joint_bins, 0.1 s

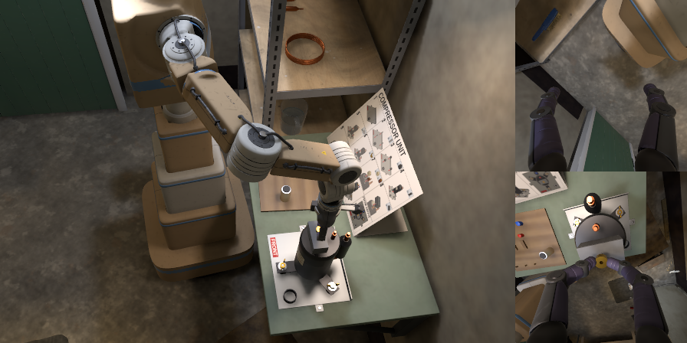R joints 97 78 -118 81 -69 5 -155, 297 -592 1082, 1 0 -100, -37 -93 0, 14, tips 0 -15 146, 0 15 146. L joints -31 4 8 66 -5 -31 45, 40 355 727, 7 6 -100, -69 -72 -9, 126, tips 0 74 146, 0 -73 147. Torso joints 744. Base. Camera -41 -1059 2181, 17 52 -84, 97 -25 4

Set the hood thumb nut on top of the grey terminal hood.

126 127 128 127 130 128 128 1 128 128 128 128 128 128 128 128 128 128 128 128 128 255 128 128 128 128 128 128 128 128 128 128
